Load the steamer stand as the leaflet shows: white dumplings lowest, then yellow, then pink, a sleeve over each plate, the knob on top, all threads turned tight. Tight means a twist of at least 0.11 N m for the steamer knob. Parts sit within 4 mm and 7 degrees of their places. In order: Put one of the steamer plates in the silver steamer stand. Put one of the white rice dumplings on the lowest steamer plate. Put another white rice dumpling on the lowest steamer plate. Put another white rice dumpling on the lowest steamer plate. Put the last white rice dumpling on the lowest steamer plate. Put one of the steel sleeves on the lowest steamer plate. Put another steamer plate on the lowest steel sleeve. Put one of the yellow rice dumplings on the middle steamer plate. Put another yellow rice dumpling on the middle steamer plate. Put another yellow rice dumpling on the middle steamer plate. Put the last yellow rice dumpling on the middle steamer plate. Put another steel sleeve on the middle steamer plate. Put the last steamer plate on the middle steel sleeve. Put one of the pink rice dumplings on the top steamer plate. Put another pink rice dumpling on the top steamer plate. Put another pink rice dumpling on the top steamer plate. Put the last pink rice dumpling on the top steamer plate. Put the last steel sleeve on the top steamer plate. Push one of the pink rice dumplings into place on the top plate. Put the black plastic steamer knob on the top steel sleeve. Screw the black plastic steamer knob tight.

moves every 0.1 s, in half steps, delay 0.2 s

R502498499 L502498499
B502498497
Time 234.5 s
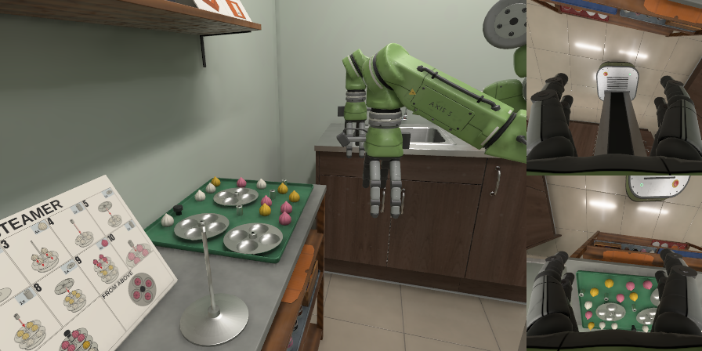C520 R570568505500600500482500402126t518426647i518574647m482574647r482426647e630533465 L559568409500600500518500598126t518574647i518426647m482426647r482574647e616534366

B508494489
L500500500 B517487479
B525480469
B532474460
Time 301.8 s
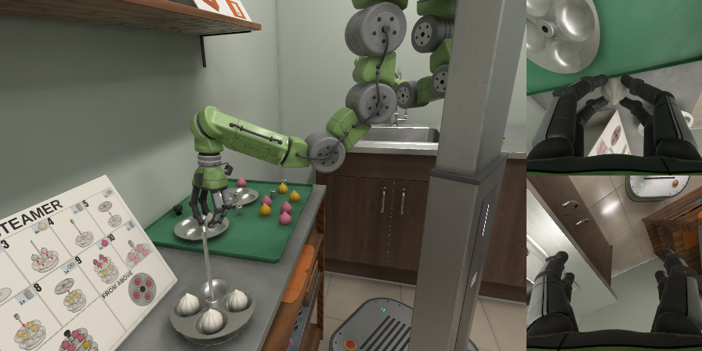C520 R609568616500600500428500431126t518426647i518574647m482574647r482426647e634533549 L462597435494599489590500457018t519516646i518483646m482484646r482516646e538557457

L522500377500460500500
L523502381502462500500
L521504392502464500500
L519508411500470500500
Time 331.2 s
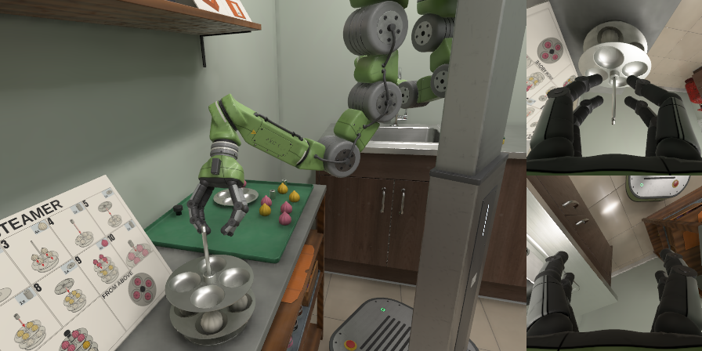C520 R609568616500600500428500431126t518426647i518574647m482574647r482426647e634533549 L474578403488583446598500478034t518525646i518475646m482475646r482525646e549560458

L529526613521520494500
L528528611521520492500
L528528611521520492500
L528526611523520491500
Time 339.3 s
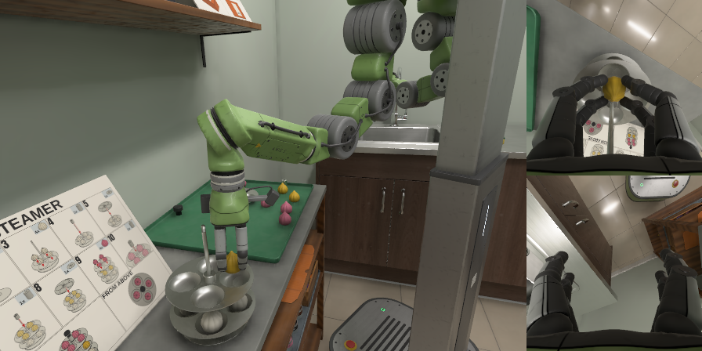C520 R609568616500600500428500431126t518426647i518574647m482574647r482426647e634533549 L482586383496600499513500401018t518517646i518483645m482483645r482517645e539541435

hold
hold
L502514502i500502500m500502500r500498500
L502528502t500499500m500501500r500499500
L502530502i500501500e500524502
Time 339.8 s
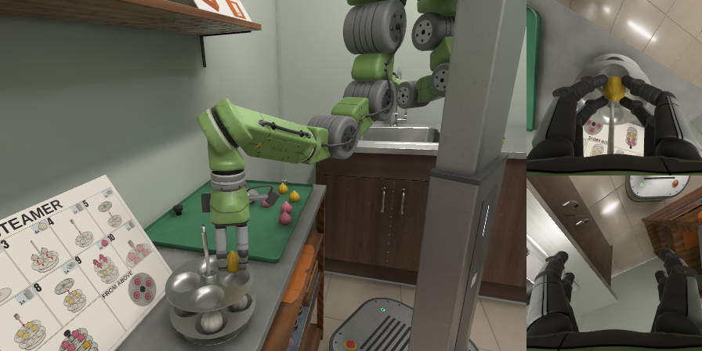C520 R609568616500600500428500431126t518426647i518574647m482574647r482426647e634533549 L482587383496600499513500401018t518517646i518483645m482483645r482517645e539542435

L502522500t501500500e500520500
L502510500m500501500r500499500e500508500
L502500500t500500499
Lt499500500i501500500r501500500
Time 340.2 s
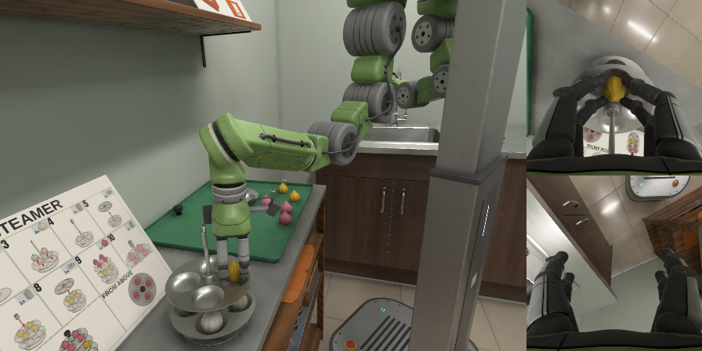C520 R609568616500600500428500431126t518426647i518574647m482574647r482426647e634533549 L482593383496600500513500401019t519517646i518483646m482483646r482517646e539545435

hold
Lm500501500
Lm500501500
Lt501500500m500499500r500501500
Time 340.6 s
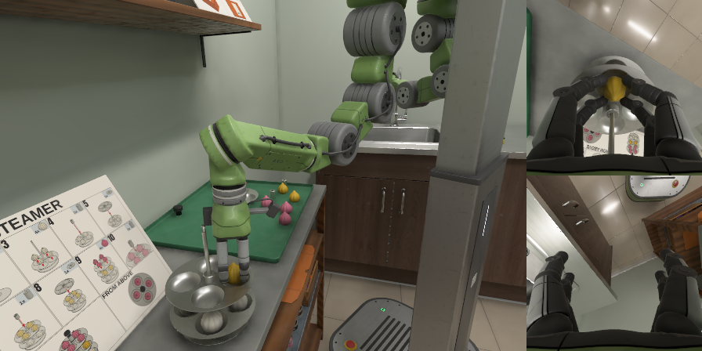C520 R609568616500600500428500431126t518426647i518574647m482574647r482426647e634533549 L482593383496600499513500401019t518518646i518483646m482483646r482518646e539545435

Lt501501500i500499500m500498500
Lt501503500i500498500m500497500r500502500
Li500497500r500502500
Lt500502500i500497500m500497500r500503500
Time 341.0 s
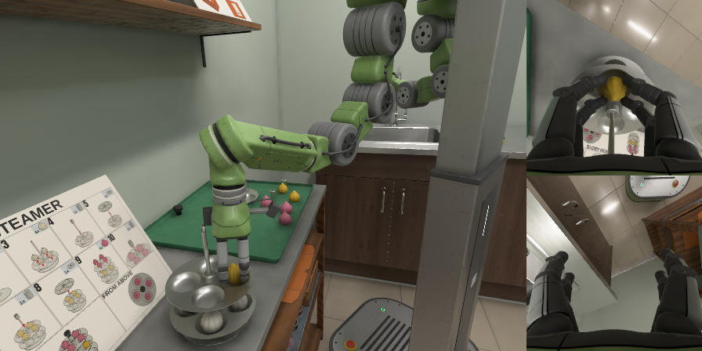C520 R609568616500600500428500431126t518426647i518574647m482574647r482426647e634533549 L482593383496600499513500401021t519519646i518482646m482481646r482519646e539545435

Lt499502500i500497500r500503500
L502494500m500498500
L502474500
L502452502
L504446507i500499500
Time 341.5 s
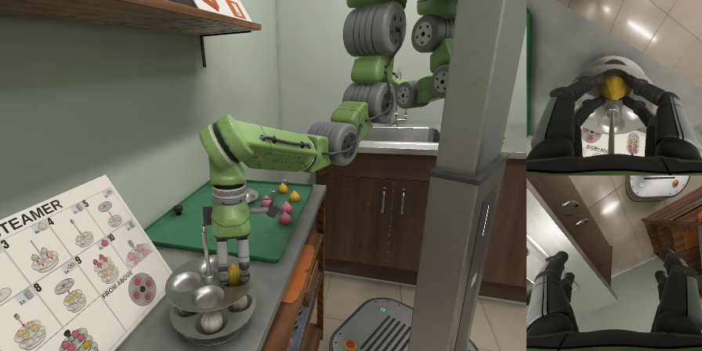C520 R609568616500600500428500431126t518426647i518574647m482574647r482426647e634533549 L482592383496600499513500401028t518522646i518478646m482478646r482522646e539544435

L506452517502502498500
L507472547502506498500
L510494580501510496500
L513512606501512494500
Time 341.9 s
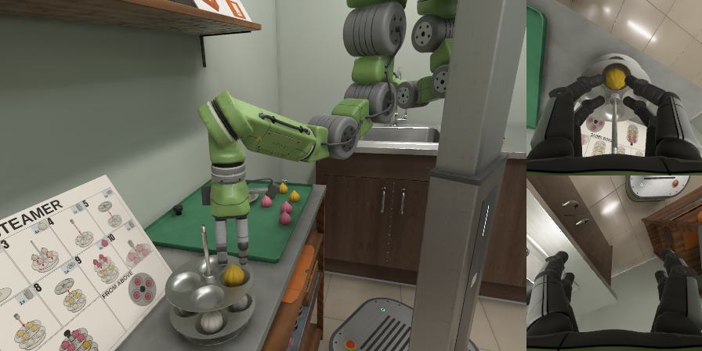C520 R609568616500600500428500431126t518426647i518574647m482574647r482426647e634533549 L483581386497600499512500401029t518522646i518478646m482478646r482522646e540541438

L512522620501512494500
L511530624501512494500
L510532622501514494500
L510534622503514493500
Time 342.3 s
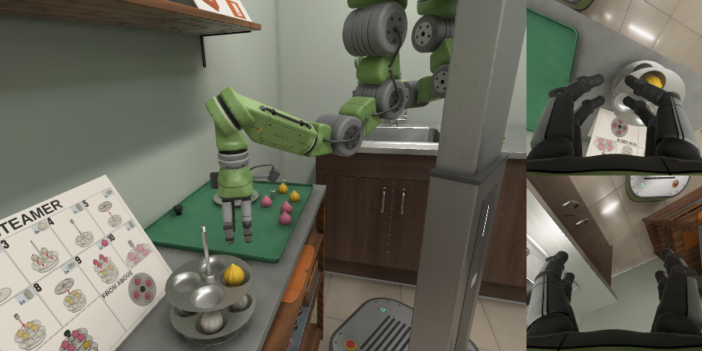C520 R609568616500600500428500431126t518426647i518574647m482574647r482426647e634533549 L485584410501600499503499400029t518522646i518477646m482478646r482522646e548545451

L512534622503514493500
L514534622503514493500
L517532623501514494500
L519530623501514494500
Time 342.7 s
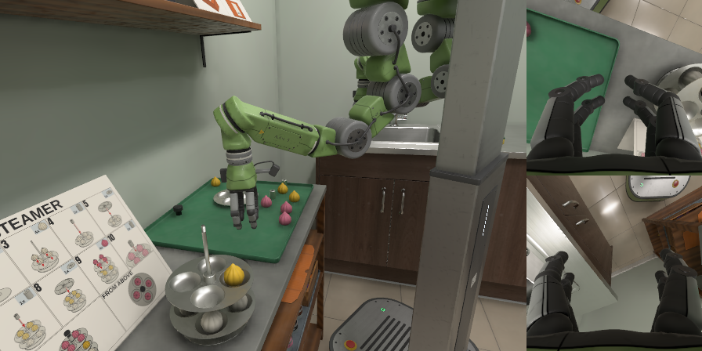C520 R609568616500600500428500431126t518426647i518574647m482574647r482426647e634533549 L487592437506600499493499400029t518522646i518477646m482478646r482522646e556549460

L522528622501514494500
L529524623503514495500
L533520622504516497500
L540516620502516498500
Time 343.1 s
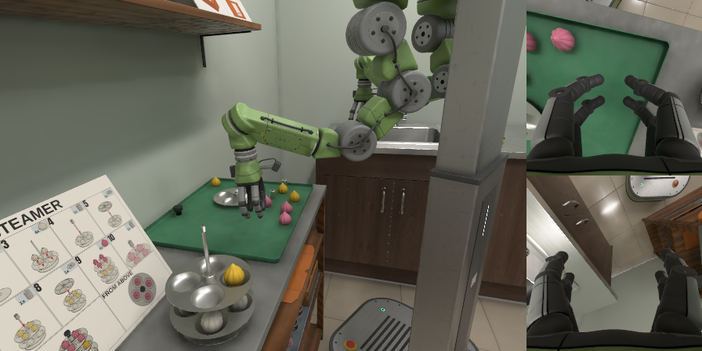C520 R609568616500600500428500431126t518426647i518574647m482574647r482426647e634533549 L492598467510599497481499402029t518522646i518477646m482478646r482522646e561552464

L546514619502516500500
L552510616504516501500
L559506613505518503500
L569502609505520507500
